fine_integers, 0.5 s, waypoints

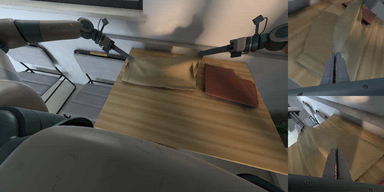R 672 -145 164, 19 81 -55, 73 -49 -48, 4. L 588 259 105, 18 -77 -61, -67 -55 50, 4. Base. Camera 120 21 501, 49 15 -86, 30 -95 0
67208,-14483,16399,-20844,-8058,-6769,392,58811,25876,10539,21694,-7446,5970,377,0,0,0

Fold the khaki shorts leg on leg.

73048,-14130,12589,-21397,-5675,-5987,533,62387,26288,8689,22094,-5276,5072,85,-17,-5,1
